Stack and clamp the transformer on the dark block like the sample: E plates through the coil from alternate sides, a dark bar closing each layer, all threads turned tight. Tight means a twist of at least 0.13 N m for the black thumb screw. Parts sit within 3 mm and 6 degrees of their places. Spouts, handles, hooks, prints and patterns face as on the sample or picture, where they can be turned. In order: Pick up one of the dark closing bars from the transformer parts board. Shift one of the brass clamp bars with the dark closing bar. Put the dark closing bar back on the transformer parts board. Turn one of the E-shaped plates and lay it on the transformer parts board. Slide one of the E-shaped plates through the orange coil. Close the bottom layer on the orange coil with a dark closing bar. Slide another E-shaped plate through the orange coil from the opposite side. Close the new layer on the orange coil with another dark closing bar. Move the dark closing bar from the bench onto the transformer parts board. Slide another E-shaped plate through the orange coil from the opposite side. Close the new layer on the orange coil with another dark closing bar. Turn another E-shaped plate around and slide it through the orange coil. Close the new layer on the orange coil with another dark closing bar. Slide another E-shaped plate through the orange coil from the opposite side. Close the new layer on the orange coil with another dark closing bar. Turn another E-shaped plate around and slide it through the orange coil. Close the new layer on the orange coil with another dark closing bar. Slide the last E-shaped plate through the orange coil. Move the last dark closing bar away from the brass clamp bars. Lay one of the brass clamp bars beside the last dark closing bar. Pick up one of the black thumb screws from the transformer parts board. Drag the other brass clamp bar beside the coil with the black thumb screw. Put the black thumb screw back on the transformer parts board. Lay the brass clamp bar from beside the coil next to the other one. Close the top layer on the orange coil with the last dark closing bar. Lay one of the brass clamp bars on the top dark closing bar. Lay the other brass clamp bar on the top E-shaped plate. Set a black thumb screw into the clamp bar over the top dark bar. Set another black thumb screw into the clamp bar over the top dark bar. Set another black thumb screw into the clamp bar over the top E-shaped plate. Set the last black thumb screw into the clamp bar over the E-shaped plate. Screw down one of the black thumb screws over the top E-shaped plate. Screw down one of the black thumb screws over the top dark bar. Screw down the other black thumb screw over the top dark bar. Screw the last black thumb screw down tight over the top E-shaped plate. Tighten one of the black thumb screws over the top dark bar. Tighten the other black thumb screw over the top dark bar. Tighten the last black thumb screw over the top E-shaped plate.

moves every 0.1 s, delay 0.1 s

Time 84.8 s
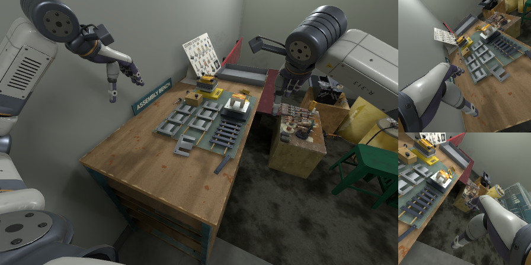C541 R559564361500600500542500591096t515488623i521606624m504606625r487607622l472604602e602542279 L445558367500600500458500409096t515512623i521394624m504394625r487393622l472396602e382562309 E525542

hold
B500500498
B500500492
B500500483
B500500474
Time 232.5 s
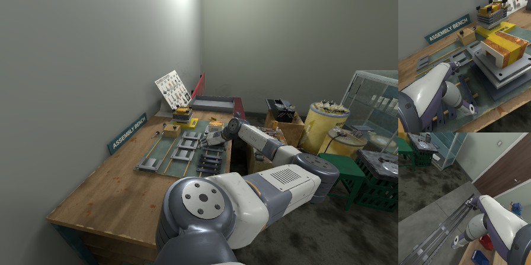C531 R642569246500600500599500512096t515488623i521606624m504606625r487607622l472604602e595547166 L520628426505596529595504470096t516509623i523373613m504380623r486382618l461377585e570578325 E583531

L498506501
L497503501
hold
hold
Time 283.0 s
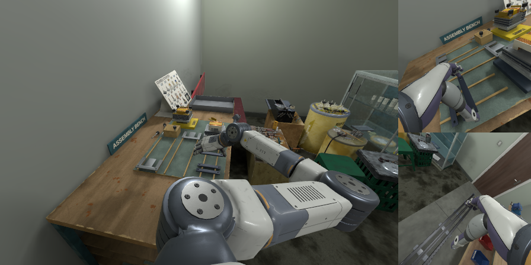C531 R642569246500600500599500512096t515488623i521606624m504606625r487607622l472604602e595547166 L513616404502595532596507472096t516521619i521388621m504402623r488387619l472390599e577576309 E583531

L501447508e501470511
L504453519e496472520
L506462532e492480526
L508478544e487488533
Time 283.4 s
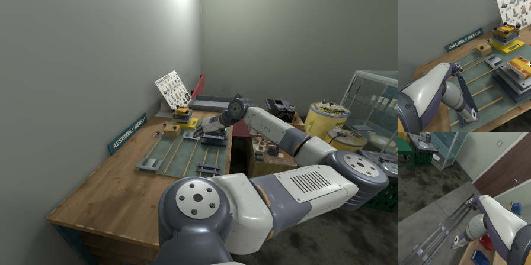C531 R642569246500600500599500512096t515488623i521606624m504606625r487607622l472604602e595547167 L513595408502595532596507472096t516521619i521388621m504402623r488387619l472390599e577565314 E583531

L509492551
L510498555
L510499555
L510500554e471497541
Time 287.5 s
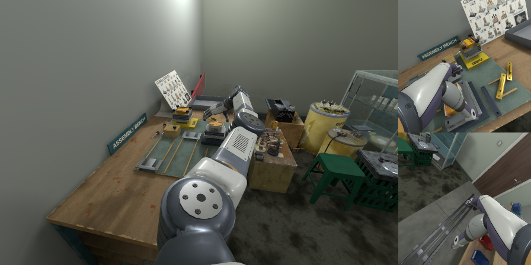C531 R642569246500600500599500512096t515488623i521606624m504606625r487607622l472604602e595547166 L525605466502595532596507472096t515518620i521388621m504389625r488390620l472390599e535564361 E583531

hold
hold
hold
L500500500
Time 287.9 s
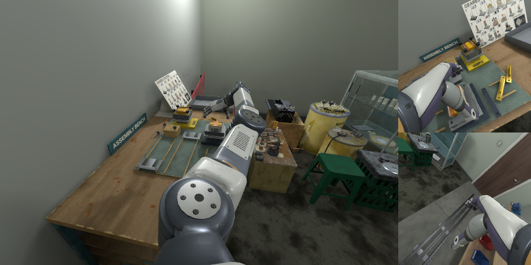C531 R642569246500600500599500512096t515488623i521606624m504606625r487607622l472604602e595547166 L525602466502595531596507472096t515518620i521388621m504389625r488390620l472390599e535562361 E583531

hold
Li499501501m500507501r500502501
Lt500498502i497503502m500535496r500523502l501508505
Lt500496503i495505503m501559476r501555488l503538509
Lt500494503i495505502m502556458r502565457l507565491
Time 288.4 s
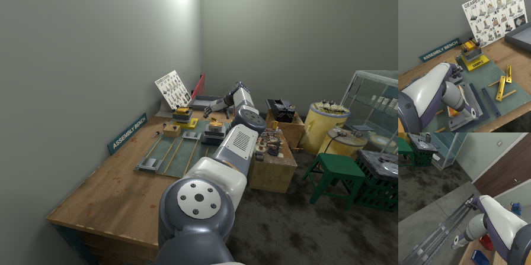C531 R642569246500600500599500512096t515488623i521606624m504606625r487607622l472604602e595547166 L525602466502595532596507472096t515518621i519390622m504411624r488404623l472395602e535563361 E583531

Lm502532456r502543447l507560460
Lm501510473r501515459l502531455
Lr501501484l502507472
Lm500500496r500500495l501499490
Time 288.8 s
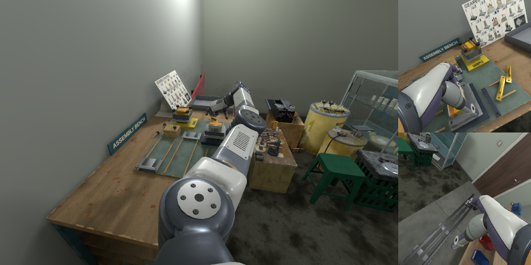C531 R642569246500600500599500512096t515488623i521606624m504606625r487607622l472604602e595547166 L525602466502595532596507472072t515512623i515394623m506456577r490460569l478462566e535563361 E583531

Ll501500496
Lt500496501i500504501
L502498501500502501500t500484501i500518502
L506497502498506502500i500518502
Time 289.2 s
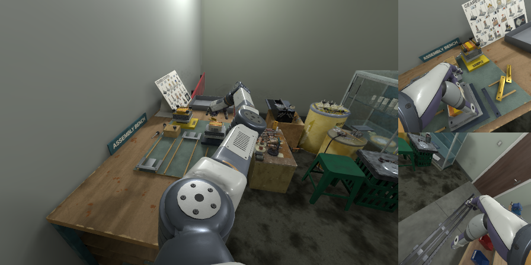C531 R642569246500600500599500512096t515488623i521606624m504606625r487607622l472604602e595547166 L525602466502595532596507472068t515510624i515397624m506456574r490460566l479461560e535563361 E583531

L511502503496513503500t500488500i500514500
L514511504494521505500t500489500i500511500e509502495
L519519505493527507500t500486500i500512500e510506494
L522523505493530509500t500486500i500513500
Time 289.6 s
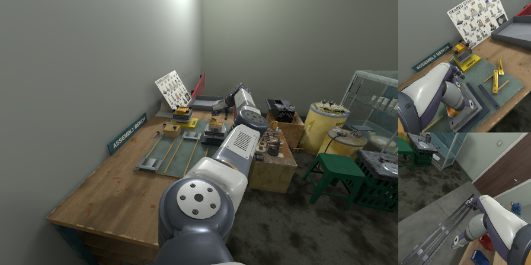C531 R642569246500600500599500512096t515488623i521606624m504606625r487607622l472604602e595547166 L530604467503597525586510451040t515492624i515417625m506456574r490460566l479461560e537562360 E583531

L523524506494532511500t500489500i500512500
L523524506495533512500t500491500i500512500
L522523505497532511500t500492500i500512500
L522522504498530511500t500491500i501512500
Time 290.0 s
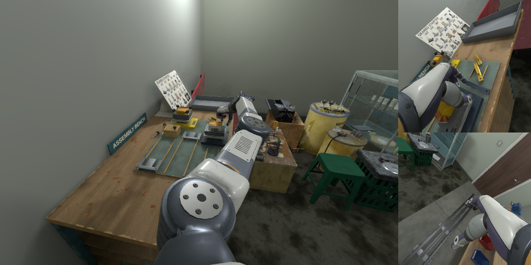C531 R642569246500600500599500512096t515488623i521606624m504606625r487607622l472604602e595547166 L540614469497599516553515416019t515478624i515432626m506456574r490460566l479461560e539567359 E583531

L519520503500527510500t500489500i500506500
L517518503501524509500t500489500i500505500
L512516503501519507500t501496499i501506499r500500499l500500499
L507515503501514506500t500501500i500502500
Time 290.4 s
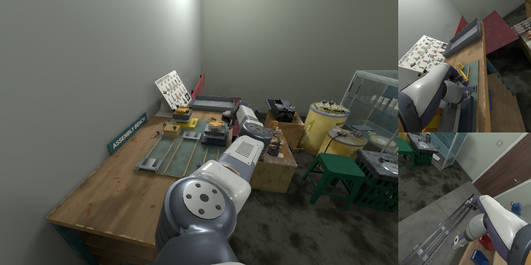C531 R642569246500600500599500512096t515488623i521606624m504606625r487607622l472604602e595547166 L547622471489598519516520403002t515466625i516442626m506456574r490460566l479461560e541572357 E583531

L502514502501509503500t500496499i501504499
L498511502500504501500t500501500i500499500
L496507501t500497499i500503499
L497503501t500500501i500498500r500500501
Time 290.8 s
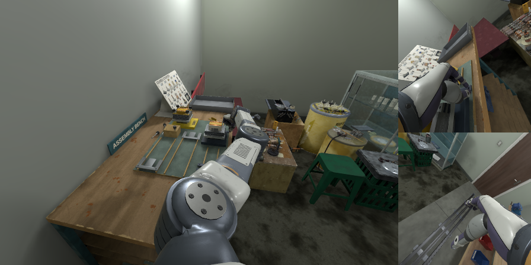C531 R642569246500600500599500512096t515488623i521606624m504606625r487607622l472604602e595547166 L547627472487597520504521402000t515465624i516445625m506456574r490460565l479461559e539574357 E583531

L499502500t500497499i500503499
Lt501491497i502508497m500500497r500499498l500499498
Lt501486495i502513495r500500497l501500497
Lt501489496m500500497r500500497l501499497
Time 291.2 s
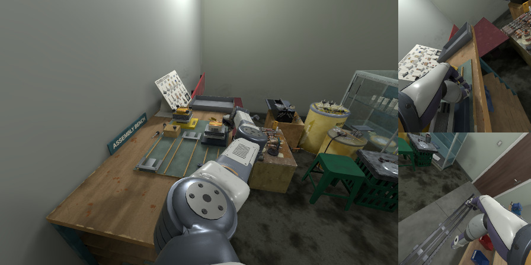C531 R642569246500600500599500512096t515488623i521606624m504606625r487607622l472604602e595547166 L547628472487597520504521402000t516461623i517449624m506456573r490460565l478461558e538575358 E583531

Lt500496499i500504499m500500497r500500497l501499497
L498502501t500502501i500498501m500500497r500500497
L496506501t500505502i499493502m500501500r500500499l501500500
L495507501t500503501m500500502r500501503l501502503
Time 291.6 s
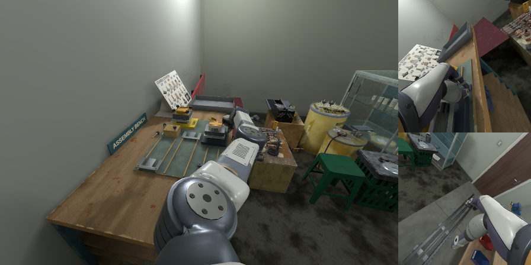C531 R642569246500600500599500512096t515488623i521606624m504606625r487607622l472604602e595547167 L546629472487597520504521402000t515461623i517448624m506456569r490460561l479460555e538575358 E583531

L497506501
L498504501m500500502r500500502
L499503500m500500502r500499502l500500501
L500502499500500501500m500500502l500500501
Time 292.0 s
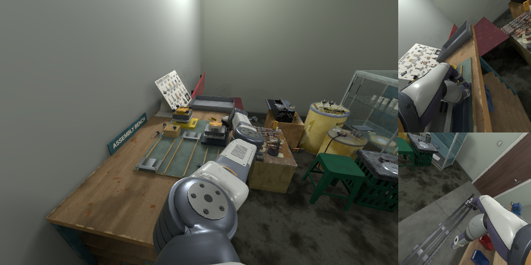C531 R642569246500600500599500512096t515488623i521606624m504606625r487607622l472604602e595547167 L545631472487597520504521402000t516463624i516443625m506456572r490461564l479462558e536576359 E583531

L502502499499501501500t499500501m500500502
L504502497498503502500i500501500l500499501
L507502495496504503500
L510502494495505504500
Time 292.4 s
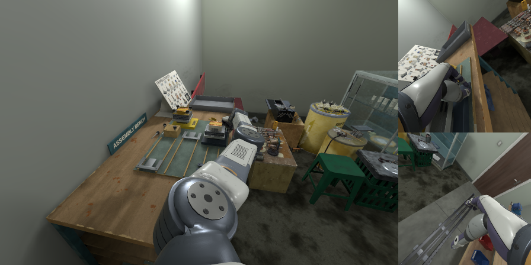C531 R642569246500600500599500512096t515488623i521606624m504606625r487607622l472604602e595547167 L546631471486597519502520402000t515462624i516441626m506456574r490460566l479461559e537576358 E583531

L511502493495507504500t500501500i500503499e503494500
L510502493496509505500i500504499e508493497
L509500493496509505500i500502500
L506498495497507504500i500499500
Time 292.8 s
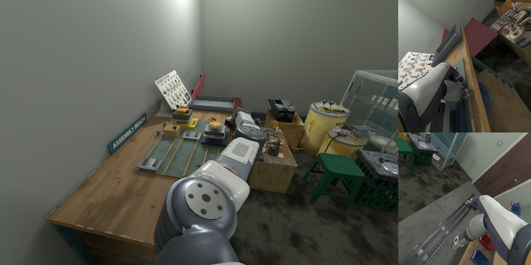C531 R642569246500600500599500512096t515488623i521606624m504606625r487607622l472604602e595547166 L550631468481597515490514401000t515463625i516444625m506456574r490460566l479461559e538574358 E583531

L503498497
L501496499
L501493500
L501493501
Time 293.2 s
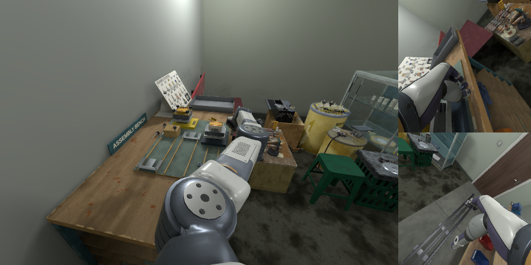C531 R642569246500600500599500512096t515488623i521606624m504606625r487607622l472604602e595547166 L551630467479597514486511402000t515463625i516443625m506456574r490460566l479461559e540573357 E583531

hold
hold
hold
L494500504501495496500
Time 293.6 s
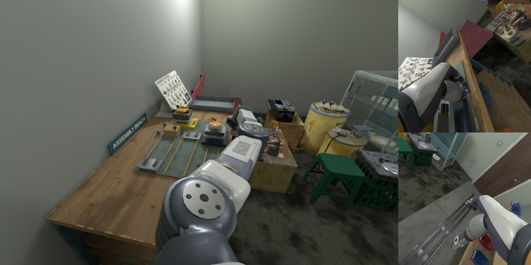C531 R642569246500600500599500512096t515488623i521606624m504606625r487607622l472604602e595547166 L551629468479597514486511402000t515463625i516443625m506456574r490460566l479461559e540572357 E583531

L490500508502489491500
L487501509502487489500
L488503508502488488500
L491504506502490490500
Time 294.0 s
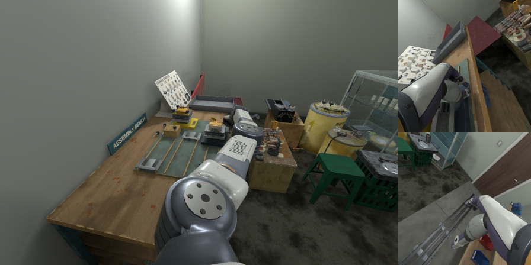C531 R642569246500600500599500512096t515488623i521606624m504606625r487607622l472604602e595547166 L547629470489598514501514401000t515463625i516443625m506456574r490460566l479461559e536572359 E583531

L494505504502493492500
L497506502501496495500
L499506500
L499504500
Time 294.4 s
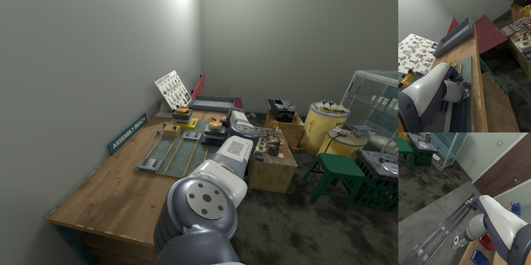C531 R642569246500600500599500512096t515488623i521606624m504606625r487607622l472604602e595547166 L545631472498599516512516402000t515463625i516443625m506456574r490460566l479461559e534574360 E583531

L500504500i500500501
L502504499500502502500
L503504498499503504500i500501500
L506504496498505507500
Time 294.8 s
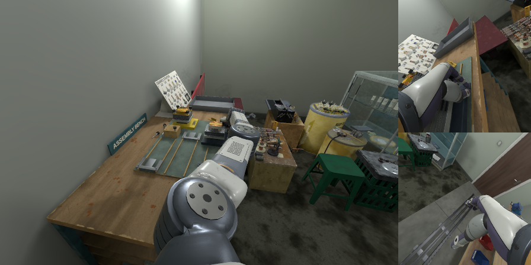C531 R642569246500600500599500512096t515488623i521606624m504606625r487607622l472604602e595547167 L546631472497599517510517402000t515463625i516443626m506456574r490460566l479461559e534574360 E583531

L509504495498506509500
L511504493497509510500
L512504491497511510500
L512504491497511509500i500504499
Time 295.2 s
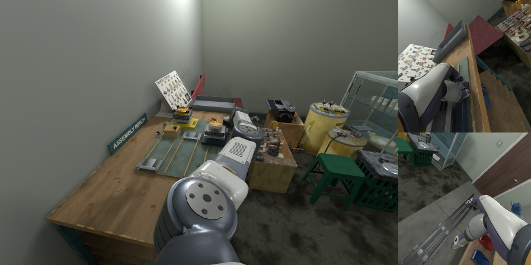C531 R642569246500600500599500512096t515488623i521606624m504606625r487607622l472604602e595547167 L548631470486598515499515401000t515463625i516442626m506456574r490460566l479461559e536574359 E583531

L510502493498510508500i500502499
L505499496498507505500i500500499
L502497498i500499500
L500494500
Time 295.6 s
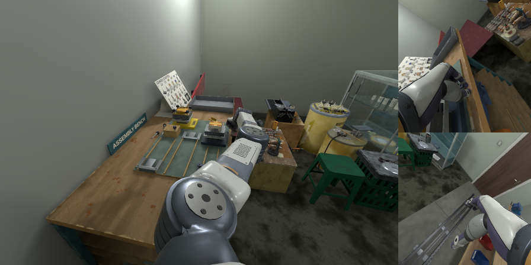C531 R642569246500600500599500512096t515488623i521606624m504606625r487607622l472604602e595547166 L551632467479597514486511402000t515463625i516445625m506456574r490460566l479461559e540574357 E583531

L501493500
L501494500
L500496500
hold
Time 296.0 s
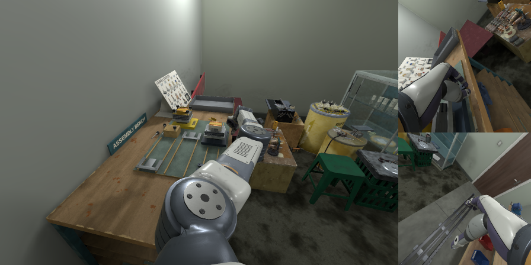C531 R642569246500600500599500512096t515488623i521606624m504606625r487607622l472604602e595547166 L551629467479597514486511402000t515463625i516443625m506456574r490460566l479461559e540573357 E583531

hold
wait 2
Li501496501
hold
Li501491502
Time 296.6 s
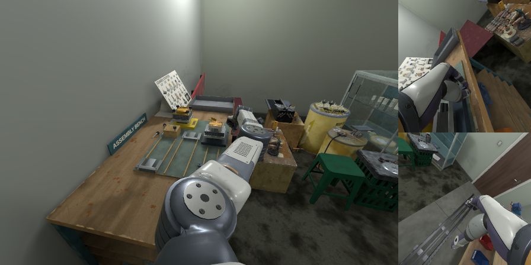C531 R642569246500600500599500512096t515488623i521606624m504606625r487607622l472604602e595547166 L551629467479597514486511402000t515463625i516443625m506456574r490460566l479461559e541573357 E583531

Li502491502
Li502491502
Li502491502
Li501491501
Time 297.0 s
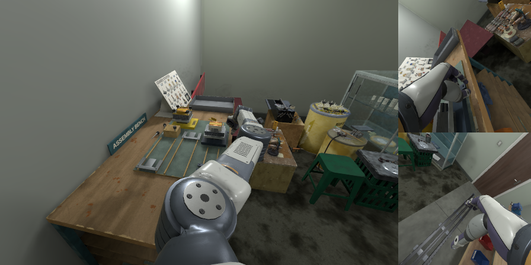C531 R642569246500600500599500512096t515488623i521606624m504606625r487607622l472604602e595547166 L551629467479597514486511402004t515463625i518432628m506456574r490460566l479461559e541573357 E583531

Li501491501
Li501491500
Li501491500
Li500493500
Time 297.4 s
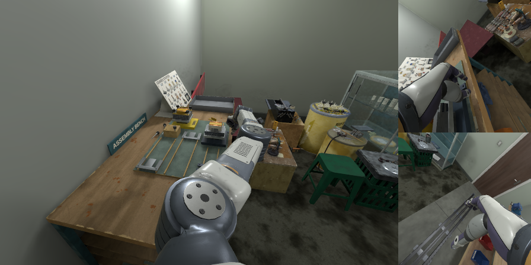C531 R642569246500600500599500512096t515488623i521606624m504606625r487607622l472604602e595547166 L551629467479597514486511402011t515464625i520420629m506456574r490460566l479461559e541573357 E583531

hold
L500500500501499499500i500492499
L500500498501495498500i500491499
L501501496502489496500i501491499e509501494
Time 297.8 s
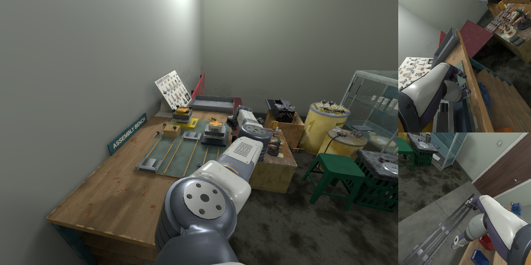C531 R642569246500600500599500512096t515488623i521606624m504606625r487607622l472604602e595547166 L551629467480597514486512402015t515464625i520412628m506456574r490460566l479461559e541573357 E583531

L502502495503483493500i500493499
L502502494504480491500i500493499
L501502493504478492500i500492498
L502502493504478492500i501493498
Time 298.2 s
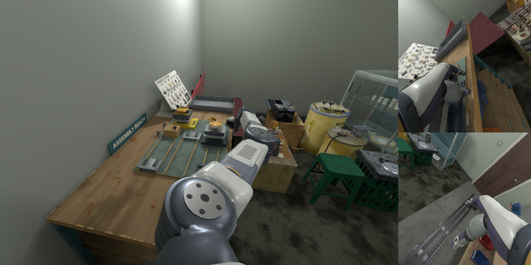C531 R642569246500600500599500512096t515488623i521606624m504606625r487607622l472604602e595547166 L552629465486598514509516402020t515464625i520402627m506456574r490460566l479461559e545574354 E583531

L502502493504477491500i500496499
L502502493504478491500i500497499
L501502494503482493500
L501501496503487495500
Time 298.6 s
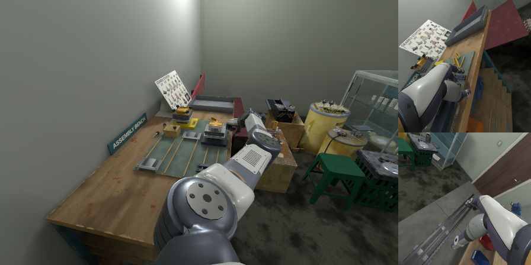C531 R642569246500600500599500512096t515488623i521606624m504606625r487607622l472604602e595547166 L553630462493598517542518411023t515464625i521395625m506456574r490460566l479461559e546578352 E583531

L500500498502492496500
L501501499500496498500
hold
L500500500
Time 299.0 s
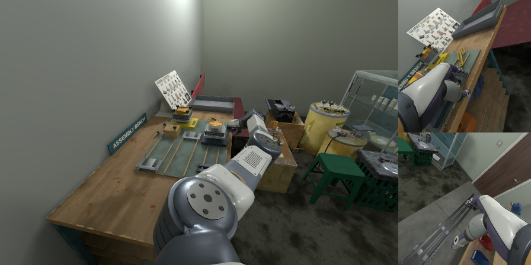C531 R642569246500600500599500512096t515488623i521606624m504606625r487607622l472604602e595547166 L553630461496598519554518418024t515464625i521394624m506456574r490460566l479461559e546578352 E583531

hold
hold
L498503500
L497507501499500499500
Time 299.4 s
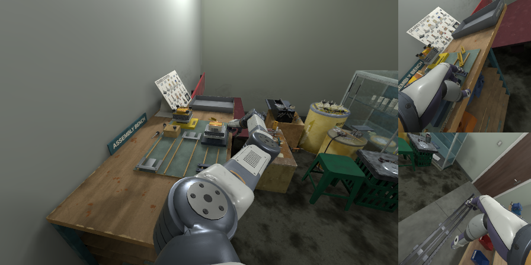C531 R642569246500600500599500512096t515488623i521606624m504606625r487607622l472604602e595547166 L553630461496598518555517418024t515464625i521394624m506456574r490460566l479461559e546578352 E583531

L497508501
L497507501
L499505500
L500503500
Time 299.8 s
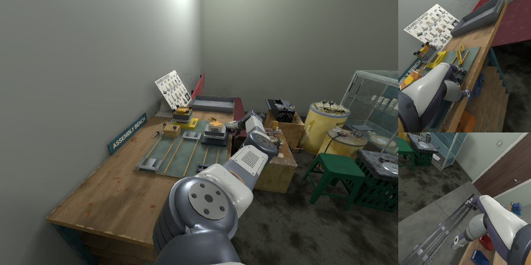C531 R642569246500600500599500512096t515488623i521606624m504606625r487607622l472604602e595547166 L552634461497598517555516418024t515464625i521394624m506456574r490460566l479461559e544579353 E583531

hold
Li501501501
hold
Li501502501
Li501504502
L501501499
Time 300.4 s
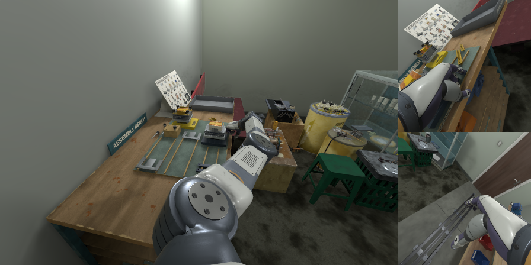C531 R642569246500600500599500512096t515488623i521606624m504606625r487607622l472604602e595547167 L552634462497598518555516418024t515464625i521394624m506456574r490460566l479461559e544579353 E583531

L503501498i500503501
L505501496499502500500i499501501
L505501494498504501500i498500500
L504501493497506503500i498500500
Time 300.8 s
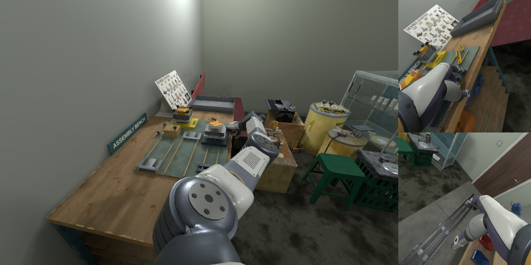C531 R642569246500600500599500512096t515488623i521606624m504606625r487607622l472604602e595547166 L553634460497598517553516417024t515464625i521394624m506456574r490460566l479461559e545580352 E583531

L504500492497508504500e515496491
L503499493496510504500i499504502e513496491
L503499492495511505500i501505502e511496492
L500499494496511505500i502502501e509497493
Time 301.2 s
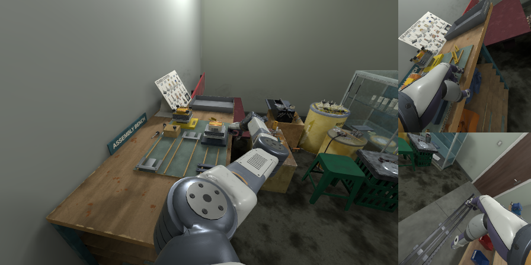C531 R642569246500600500599500512096t515488623i521606624m504606625r487607622l472604602e595547167 L554634457493599513542515410023t515464625i519396625m506456574r490460566l479461559e551579348 E583531

L500499494497511505500i501499500e510495493
L498497497497511505500i501498499
L498495499497511506500i500498499
L495492502497512506500
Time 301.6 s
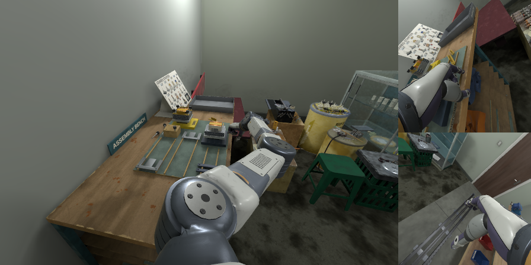C531 R642569246500600500599500512096t515488623i521606624m504606625r487607622l472604602e595547167 L554633455487599510526513404022t515464625i521397625m506456574r490460566l479461559e554577345 E583531

L495490504497512506500
L496493504498508504500
hold
L500500500
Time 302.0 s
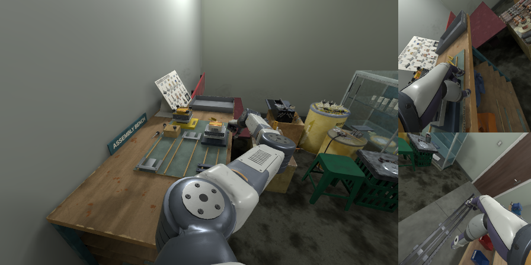C531 R642569246500600500599500512096t515488623i521606624m504606625r487607622l472604602e595547166 L552630456482598508511511401021t515464625i521398626m506456574r490460566l479461559e554574347 E583531

hold
Lt502491498
Li501496499
Lt501493498
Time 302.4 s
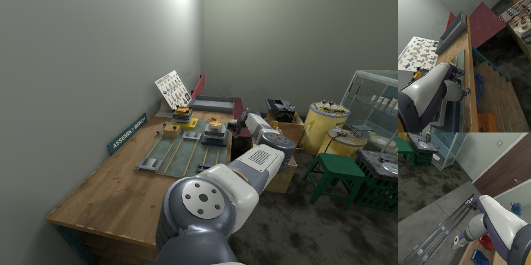C531 R642569246500600500599500512096t515488623i521606624m504606625r487607622l472604602e595547166 L552630456482598508511511401017t516460624i521398626m506456574r490460566l479461559e554574347 E583531

Li501497499
Li501500500
Li500501500
hold
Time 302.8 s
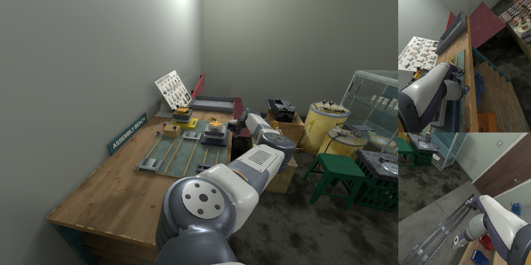C531 R642569246500600500599500512096t515488623i521606624m504606625r487607622l472604602e595547166 L552630456482598508512511401013t516455622i522397625m506456574r490460566l479461559e554574346 E583531

Li500498499
hold
Li500496499
hold
Li500496499
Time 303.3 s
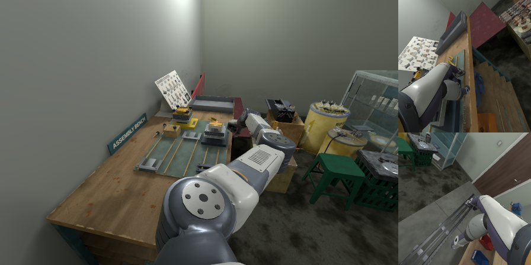C531 R642569246500600500599500512096t515488623i521606624m504606625r487607622l472604602e595547166 L552630456482598508512511401012t516455622i522400626m506456574r490460566l479461559e554574346 E583531

Li500499500
L500500501t500499500i500499500
L499499505501502502500
L498499510502505505500i500501500
